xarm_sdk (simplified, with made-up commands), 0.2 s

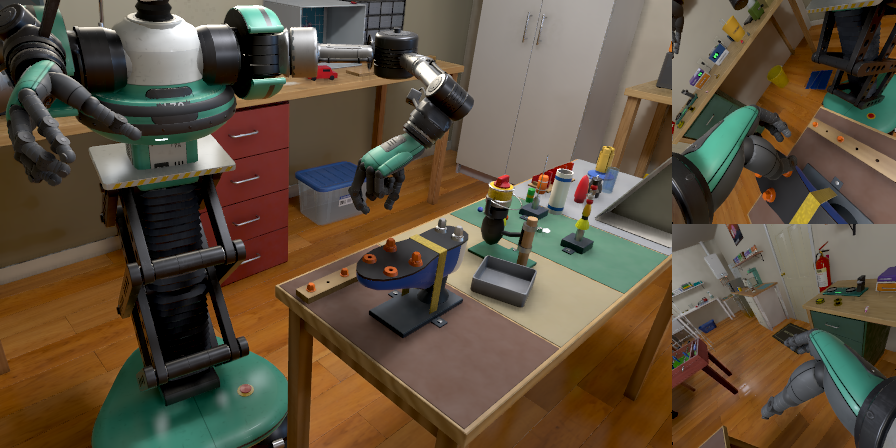R 527 -187 409, 63 56 -53, 70 -71 6, 96, tips 15 -12 123, 21 106 124, 4 106 125, -13 107 122, -28 104 102. L 453 261 213, -1 0 -100, 27 96 0, 31, tips 16 -24 125, 24 -70 126, 6 -70 125, -10 -41 63, -22 -40 58. Base. Camera 1135 -254 614, -75 47 -46, 51 86 5
right.set_servo_cartesian([526.6, -187.2, 408.9, 173.3, -57.4, 49.9])
right.set_gripper_position(850)
right.move_thumb(15.0, -12.0, 123.1)
right.move_index(21.1, 105.6, 124.2)
right.move_middle(4.0, 106.3, 125.3)
right.move_ring(-12.5, 106.7, 121.6)
right.move_little(-28.1, 104.4, 102.2)
left.set_servo_cartesian([452.8, 261.2, 212.9, 179.9, -0.5, 164.5])
left.set_gripper_position(270)
left.move_thumb(15.7, -24.1, 124.6)
left.move_index(23.7, -69.6, 125.6)
left.move_middle(6.2, -69.6, 125.2)
left.move_ring(-9.9, -41.4, 63.5)
left.move_little(-21.7, -39.7, 57.8)
base.move(0.0, 0.0, 0.0)

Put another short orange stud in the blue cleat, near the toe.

right.set_servo_cartesian([526.8, -187.3, 408.8, 173.3, -57.4, 49.8])
left.set_servo_cartesian([423.9, 259.3, 193.6, 179.9, -0.5, 182.0])
left.set_gripper_position(274)
left.move_thumb(15.1, -24.1, 124.9)
left.move_index(23.7, -69.8, 125.7)
left.move_middle(6.3, -69.9, 125.3)
left.move_ring(-9.9, -40.4, 66.5)
left.move_little(-21.3, -39.4, 58.8)
